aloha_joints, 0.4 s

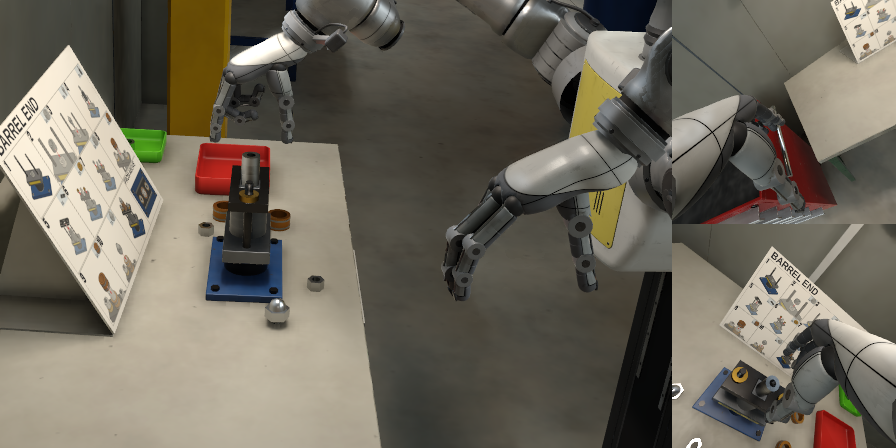R joints 110 51 -90 119 73 -78 100, 623 -37 226, 0 0 -100, 100 -8 0, 59, tips 10 1 135, 19 102 137, 6 51 105, -11 43 71. L joints -8 88 54 123 95 -98 30, 417 531 319, 0 0 -100, -100 0 0, 104, tips 9 10 133, 25 -112 135, 7 -113 135, -11 -113 131. Torso joints 589. Base. Camera 725 1292 750, -16 -88 -44, -99 13 8
[-0.132, 1.528, 0.944, 2.144, 1.660, -1.718, 0.520, 1.00, 0.009, 0.010, 0.133, 0.025, -0.112, 0.135, 0.007, -0.113, 0.135, -0.011, -0.113, 0.131, 1.918, 0.883, -1.565, 2.082, 1.273, -1.359, 1.745, 0.57, 0.010, 0.001, 0.135, 0.019, 0.102, 0.137, 0.006, 0.051, 0.105, -0.011, 0.043, 0.071, 0.589, 0.000, 0.000, 0.000]

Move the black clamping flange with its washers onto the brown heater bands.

[-0.132, 1.528, 0.943, 2.144, 1.660, -1.717, 0.520, 1.00, 0.009, 0.010, 0.133, 0.025, -0.112, 0.135, 0.007, -0.113, 0.135, -0.011, -0.113, 0.131, 1.918, 0.883, -1.565, 2.082, 1.273, -1.358, 1.745, 1.00, 0.009, -0.010, 0.133, 0.025, 0.112, 0.135, 0.007, 0.112, 0.135, -0.011, 0.043, 0.071, 0.589, 0.000, 0.000, 0.000]
